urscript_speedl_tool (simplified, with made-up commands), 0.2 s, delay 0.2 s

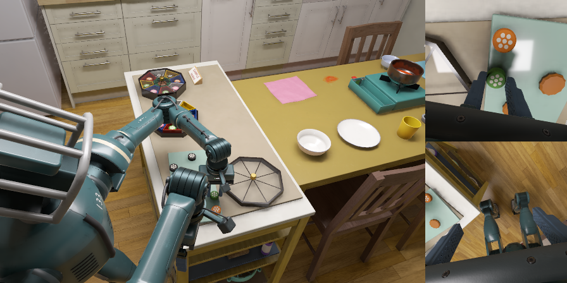R -19 684 368, 0 100 0, -18 0 -98, 110. L 54 891 664, 0 100 0, -100 0 -6, 30. Base. Camera 937, 4 70 72, 100 -5 0

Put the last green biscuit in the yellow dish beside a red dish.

right: speedl(in_tool([0.000, 0.000, 0.000, 0.00, 0.00, 0.00]), a=5)
right: rq_move(0)
left: speedl(in_tool([-0.019, 0.007, -0.091, -0.04, 0.02, 0.00]), a=5)
left: rq_move(187)
set_base([0.000, 0.000, 0.00])
